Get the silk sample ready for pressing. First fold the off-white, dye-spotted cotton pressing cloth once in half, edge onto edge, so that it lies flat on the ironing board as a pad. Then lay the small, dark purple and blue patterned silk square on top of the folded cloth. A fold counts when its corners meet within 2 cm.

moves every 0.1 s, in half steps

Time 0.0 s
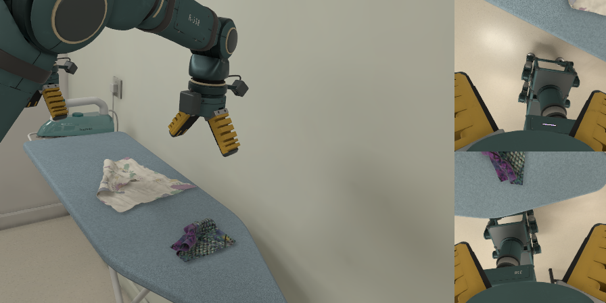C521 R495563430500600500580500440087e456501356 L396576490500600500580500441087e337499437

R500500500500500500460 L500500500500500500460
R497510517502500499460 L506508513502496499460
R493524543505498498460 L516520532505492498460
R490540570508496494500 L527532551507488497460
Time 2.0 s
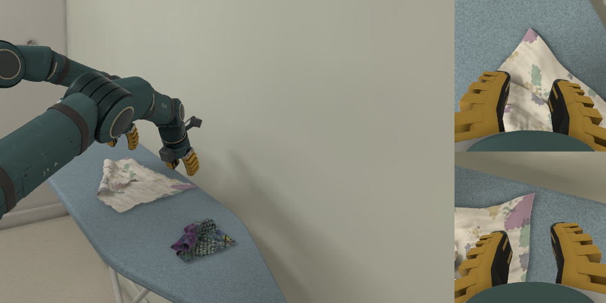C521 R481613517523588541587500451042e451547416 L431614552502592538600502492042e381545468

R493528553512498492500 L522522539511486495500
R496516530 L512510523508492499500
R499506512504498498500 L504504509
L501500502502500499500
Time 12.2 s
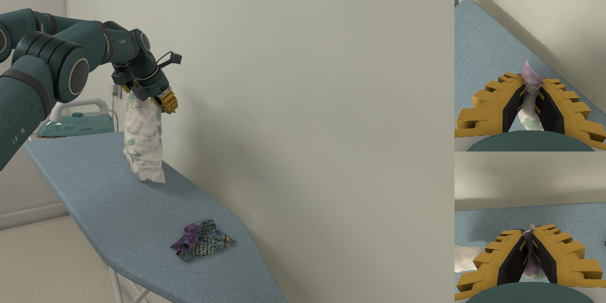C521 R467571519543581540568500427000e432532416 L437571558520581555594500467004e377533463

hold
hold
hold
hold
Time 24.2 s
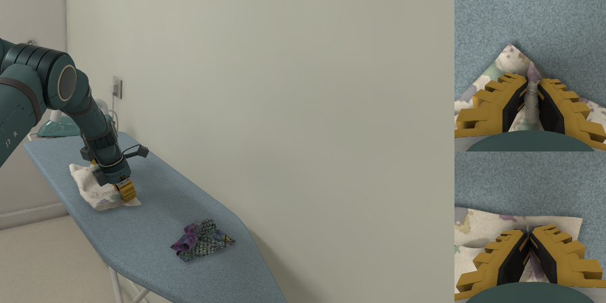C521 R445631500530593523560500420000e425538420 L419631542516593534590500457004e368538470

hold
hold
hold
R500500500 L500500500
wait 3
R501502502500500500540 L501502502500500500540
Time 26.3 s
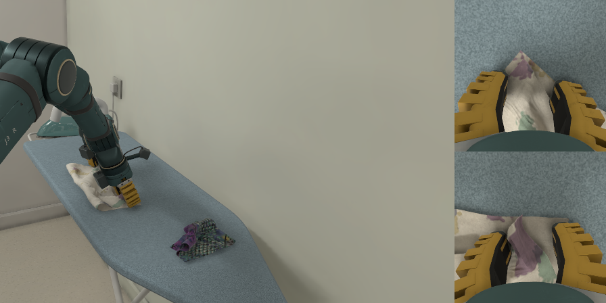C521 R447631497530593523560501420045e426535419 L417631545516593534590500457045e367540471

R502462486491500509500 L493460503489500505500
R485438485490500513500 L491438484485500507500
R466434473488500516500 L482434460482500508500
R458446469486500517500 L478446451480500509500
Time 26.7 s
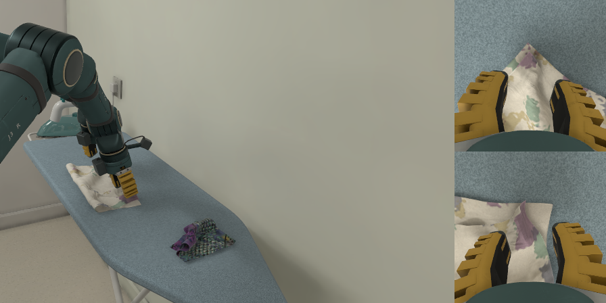C521 R444620492522596516560500420045e431528413 L414620542512596525590500457045e363535470

R466464473488500516500 L482464460482500508500
R479482483491500510500 L489482476487500506500
L498492490
R496498500 L498498496
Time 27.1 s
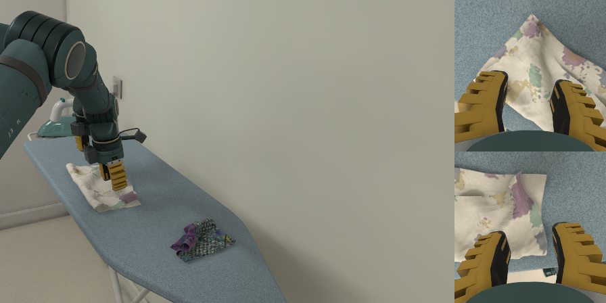C521 R439615488514598511560500420045e432525410 L411615536508598516590500457045e361531468

L500500500
R500500500
R521514504497502499500 L507516516
R552532509495504498500 L518538540
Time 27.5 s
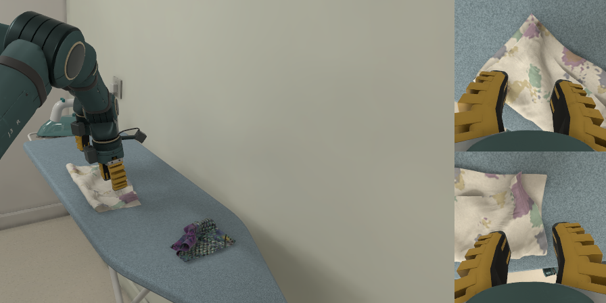C521 R440616489515598510559499420045e433526411 L412616537508598516590500457045e362532468

R566552515494506496500 L525560550
R556560517493508494500 L521566543
R532554512492508492500 L511556526
R510544509492508492500 L503544512
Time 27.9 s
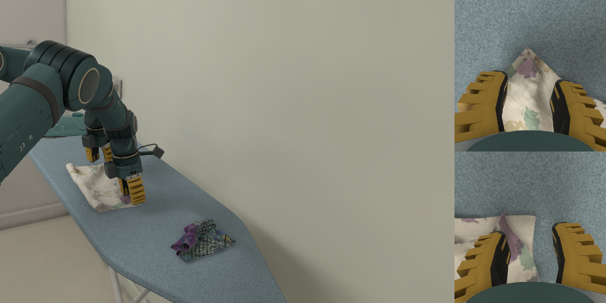C521 R452627492518598503555492417045e436537417 L416629546507599515590500457045e368547474

R502530504494506496500 L502528504
R503512497 L500512500
R508506488 L500508500
R511506484
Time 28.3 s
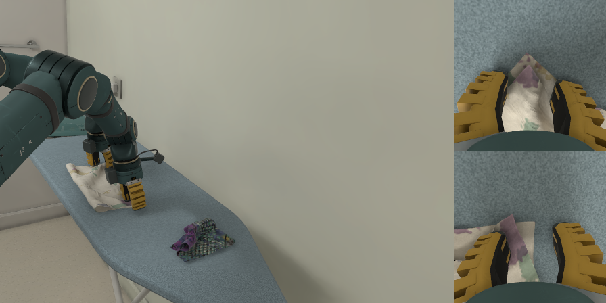C521 R452630491520598501553490416046e435539419 L416631546508598516590500457045e369549475

R512506484
R512506484
R511506484
R509504485
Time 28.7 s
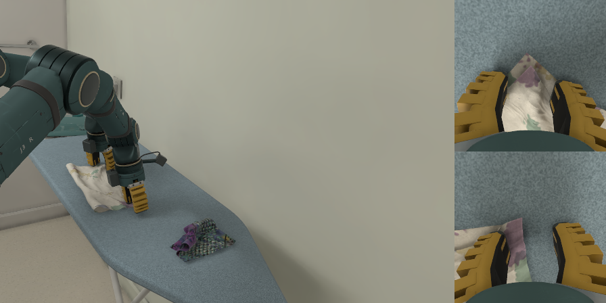C521 R454630488520598501553490416046e436537417 L416631546508598516590500457045e369549475

R507494490500500500500 L500492500500502500500
R505478496503500501500 L499468498500508500500
R496458495503500503500 L499442487500512500500
R485444491506500504500 L499428468500514500500
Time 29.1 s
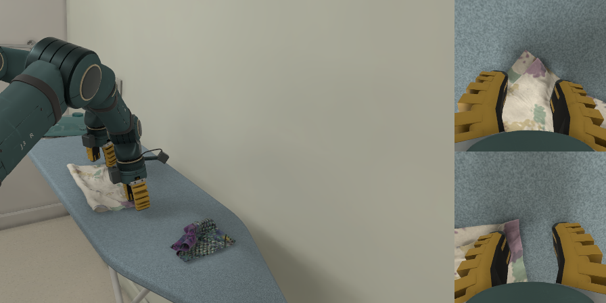C521 R455626487519598503553492415045e437533414 L416625545508598515588500453045e367545474

R479448487506500504500 L499434454500516500500
R478456486506500504500 L500444450500518500500
R478468486506500504500 L500458456500516500500
R482476488506500504500 L500470465498512501500
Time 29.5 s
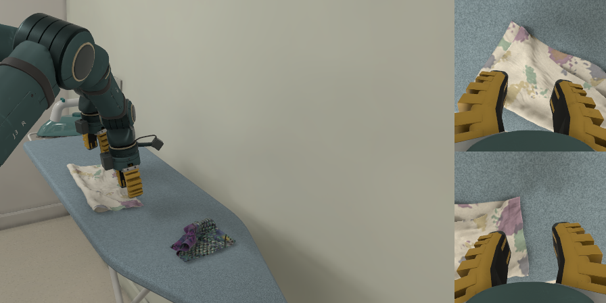C521 R450616484516598507553498415045e436524409 L416613535510598515582500443045e362531468

R489486494503500503500 L499484478498508501500
hold
hold
R500500500 L500500500
hold
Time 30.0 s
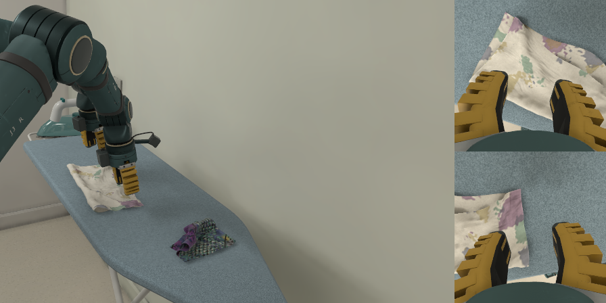C521 R449615483515598509553500415045e436522407 L416611533510598514580500440045e361529467

R497506508 L499508512500504500500
R495518522 L498520529503510501500
R491530539 L496534550505516502500
R490536546 L495542563505520502500
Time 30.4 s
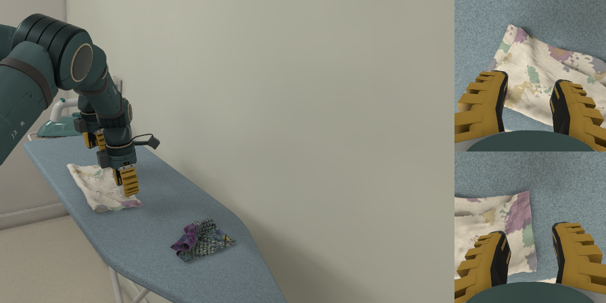C521 R448618487515599509553500415045e435526411 L415615539511598515575502434045e362534470

R489540544 L493546562505522502500
R490542537 L492546556508522503500
R494542527 L496544541508522503500
R498538514 L499544527508522503500
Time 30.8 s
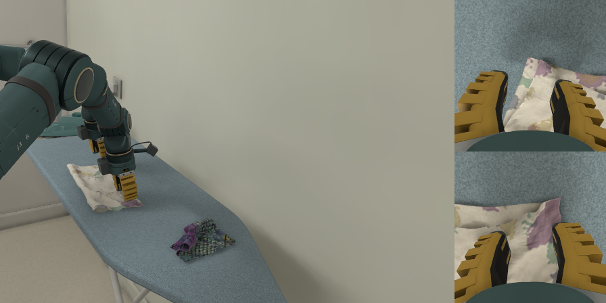C521 R446625495515599509553499415045e433537418 L414623549511598517565506424045e364548476

R501532506 L499538513507520501500
R499524503 L500528504505518502500
R500514500 L497518503503512503500
L495508509
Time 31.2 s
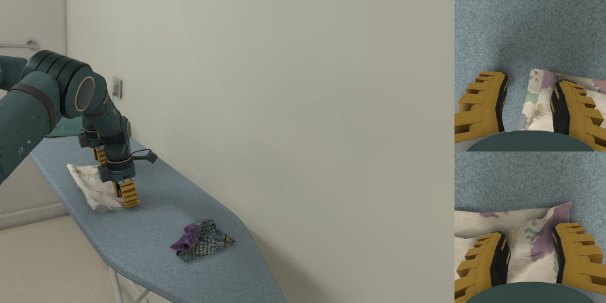C521 R446631496515598509553500415045e433540420 L414630552512597519553510416045e364553477

L491506515500500500500
L489504516
R500496500 L491490510499498498500
R501478497e509486490 L495468504499494498500
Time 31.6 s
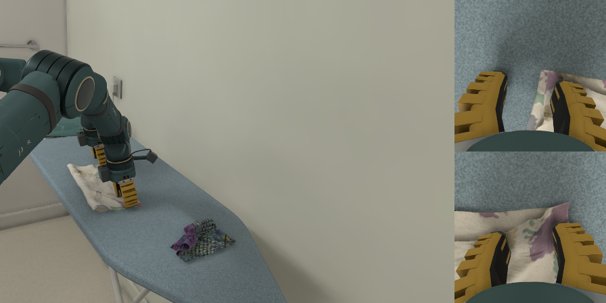C521 R446631496515598509553500415045e433540420 L412630555513597519553510416046e363554478

R503458492 L501448482497492497500
R511442480 L504440455494490496500
R513446470 L504450441493490494500
R518458466 L504464441493488494500
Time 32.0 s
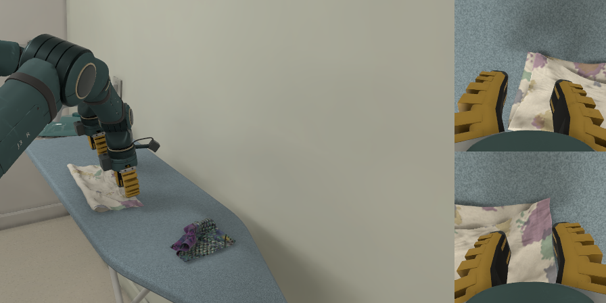C521 R447621493515598509553500415045e435532414 L413619547514598517559505419045e360542474

R517472469 L505474447494490496500
R513480475 L504482459494492496500
R509486485 L502488475495494498500
hold
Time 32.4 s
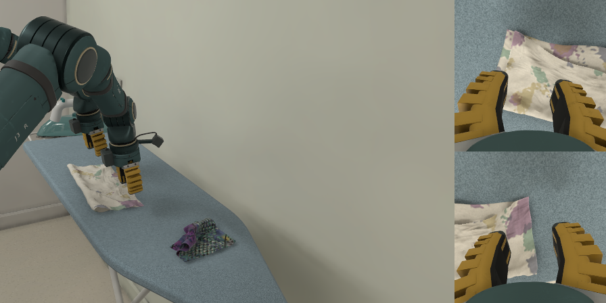C521 R450616487515598509553500415045e437526410 L413614538516598514564500423045e357533470

hold
L500502500
R499500498500500500495 L499500498500500500495
R508498494502492499500 L511498491500504500500
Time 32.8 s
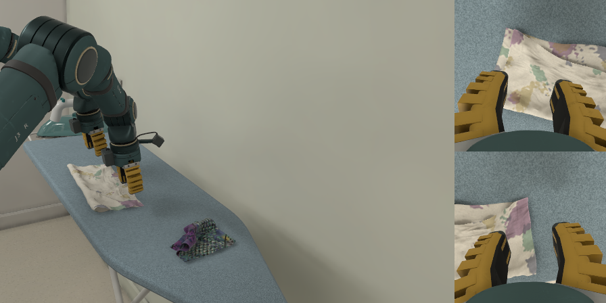C521 R450616487515599509553500415045e437526410 L413614538516598513564500424045e357533470

R522498490502482499500 L530498478499510498500
R538496481503472501500 L547498464501516497500e505496496
R547496477504466500500 L554496454501520497500e508494494
R550494474504462500500 L559496450501524497500
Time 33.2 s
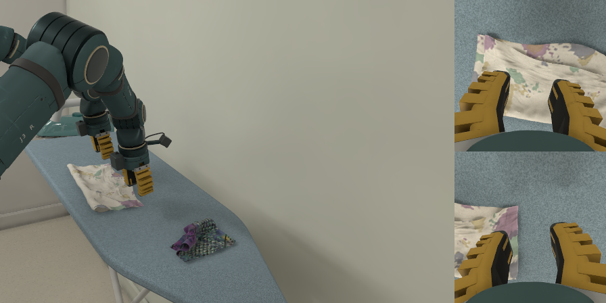C521 R456615484513598513565501424042e444523405 L420614532518598512557500418042e359532469

R550496474504462500500 L560496449500524496500
R552498475504462500500 L562498448500524496500
R552498475504462500500 L562498448501524497500
R550498475504462500500 L560498449501522497500
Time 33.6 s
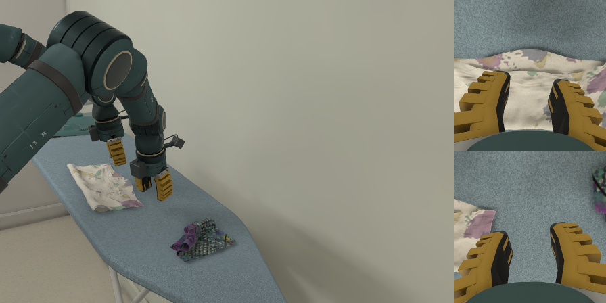C521 R468614478508598520586503449042e455522397 L435613520523597509540499408042e364531467

R552498475504460498500 L560498449498522496500
R551500473504460498500 L562498448498524496500
R551500473504460500500 L562502448501524497500
R550502475504462500500 L560502449501522497500
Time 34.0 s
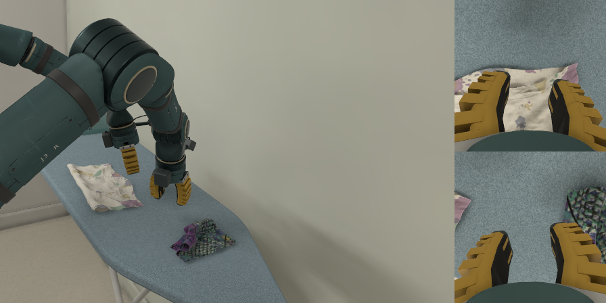C521 R479614472502597525597504476042e465524389 L448613508526596505524498403042e370532466

R554502474504460500500 L562502448500524496500
R552502475504460500500 L561504451500524496500
R550502475504462500500 L561506451501522497500
R550504474504462500500 L562504448501522497500
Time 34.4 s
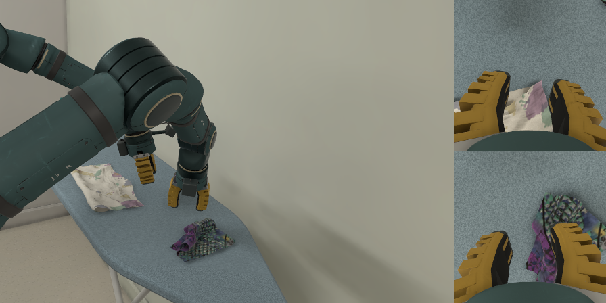C521 R490614467494596527600504505042e475528381 L461614497529596500507498400042e377535464

R551506473504460500500 L562504448500524496500
R550506475504462498500 L559506450500524496500
R550506475504460498500 L560508449500522496500
R550506475504460500500 L560508449501522497500
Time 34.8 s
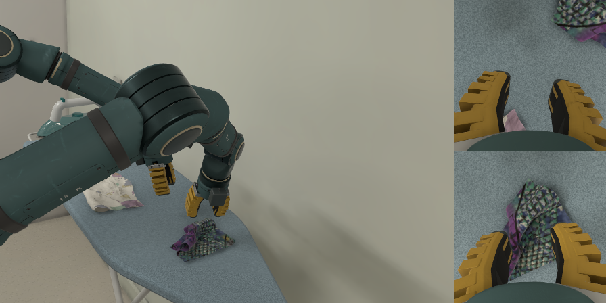C521 R500615462488595528595503530042e483534374 L473615488531595496491499400042e385539462

R551508473504462500500 L562508448501524497500
R548508474506462499500 L558510452501522497500
R541506479506462499500 L551508457500522496500
R534506483504464498500 L542506466500522496500
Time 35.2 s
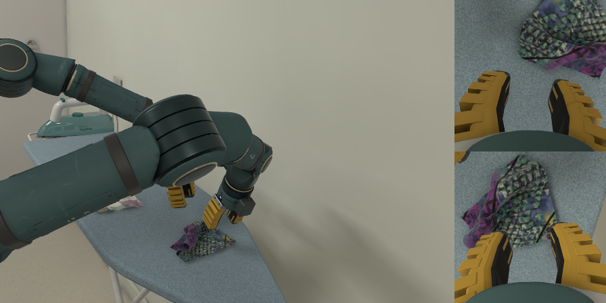C521 R511617456479594527580501559042e489542370 L487617476531594491472500404042e394545458

R527506486502468499500 L533504472501518497500
R516502493502480499500 L519504485499512498500
R507502497
L500500500
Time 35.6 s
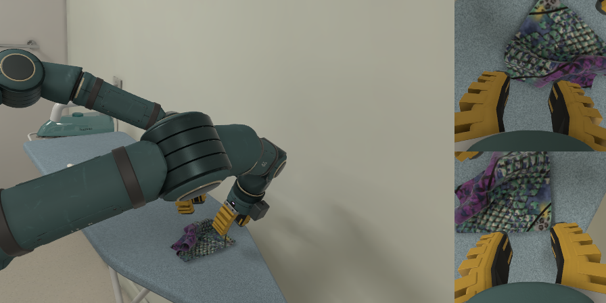C521 R515618453476594524570500571042e491546370 L492618472532594487463500407042e398549457

R500500500500500500500
hold
hold
R492512508501500502500 L507514497499500498500
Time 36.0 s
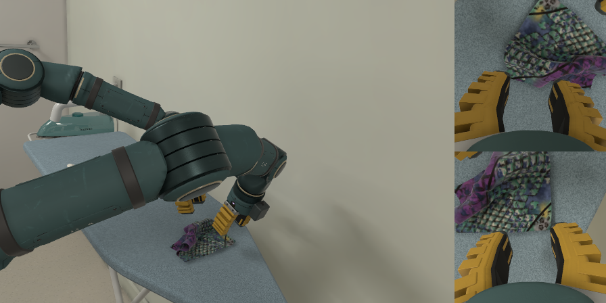C521 R515618453476594524570500571042e491546370 L492618472532594487463500407042e398549457

R482534519503500503500 L519536494498504496500
R479550522505500506500 L523550492497506493500
R484552518508500508500 L518552496496506491500
R491544509508500508500e515540495 L510544498497506488500
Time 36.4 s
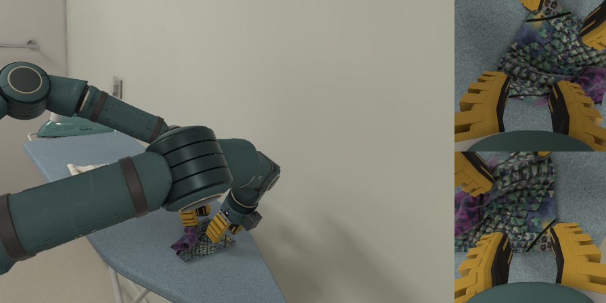C521 R512627457472592527570500572042e493552372 L496627470536592484460500408042e400556457

R495534504508500508500 L504536498498506490500
R500522500 L500520500498504495500
R500510500
hold
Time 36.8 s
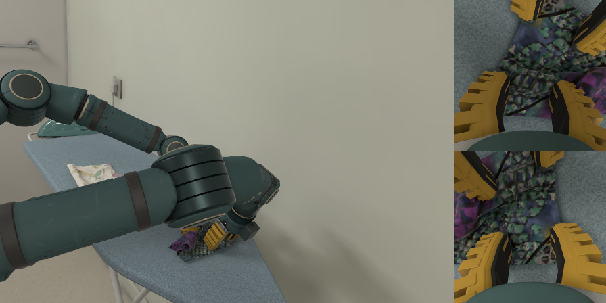C521 R511631458469590531570500572041e495557371 L496631470540590481457500410042e399559459

L500506500500500500500
hold
R500506500500500500490 L500506500500500500490
R502506499500500500490 L500508500500500500490
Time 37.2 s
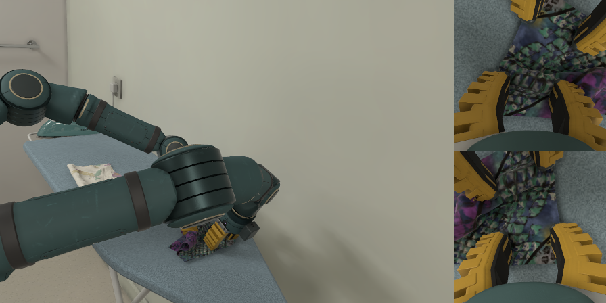C521 R511631458469590531570500571041e495557371 L496631470540590481457500410042e399559460

R502506499500500500490 L498508501500500500490
R504506498 L499508503501500502490
L499510503501500502490
R504508498500500500490 L497510503501500502490
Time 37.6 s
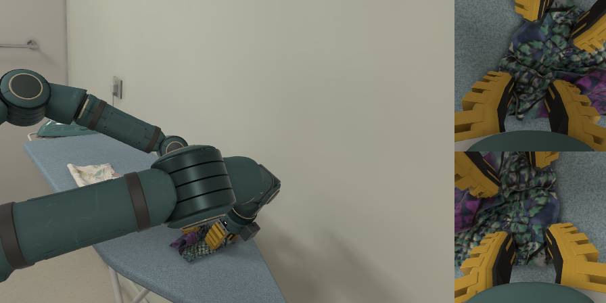C521 R511631458469590531570500571034e495557371 L496631470540590482457500410034e399559460

R504508498500500500490 L497510503500500500490
R504506498500500500490 L497510503500500500490
R504506498500500500490 L497508503501500502490
R504506498500500500491 L497508503501500502490
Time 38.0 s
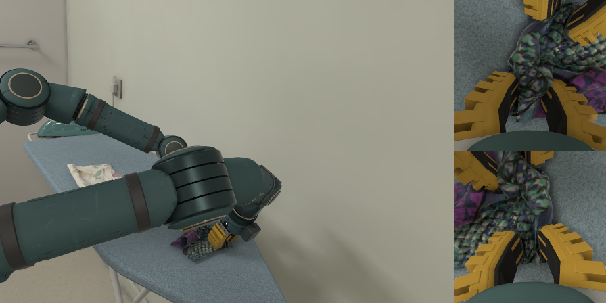C521 R512631457468590531570500571018e495557370 L495631471540590481457500410026e399559460

R504506498499500498491 L498508501500500500490
R502506499499500498495 L500508500500500500491
R502506499500500500495 L501508502501500502491
L501508502501500502491
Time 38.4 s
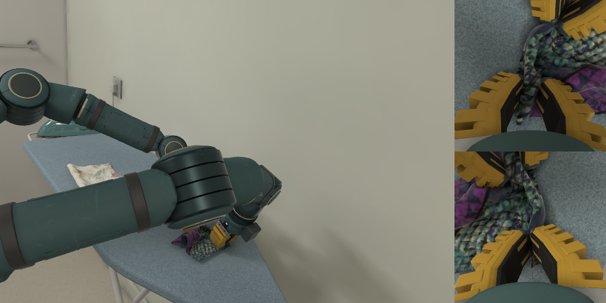C521 R512631457469590531570500571003e495557370 L495631471540590481457500410012e399559460

L500508500500500500495
L498508501500500500495
L498508501501502502495
hold
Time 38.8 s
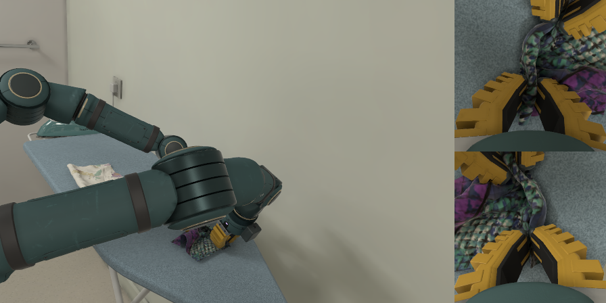C521 R512631457469590531570500571003e495557370 L495631471540590481457500410005e399559460

L500508500500500500500
hold
hold
hold
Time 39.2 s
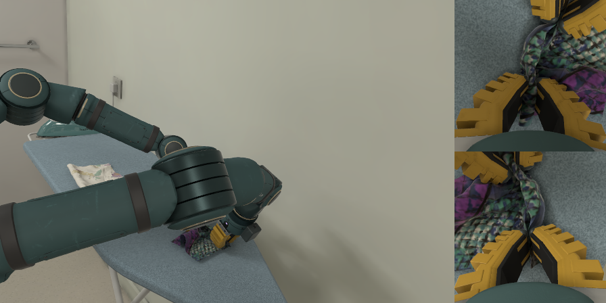C521 R512631457469590531570500571002e495557370 L495631471540590481457500410005e398559460

hold
hold
hold
R500504500 L501506502
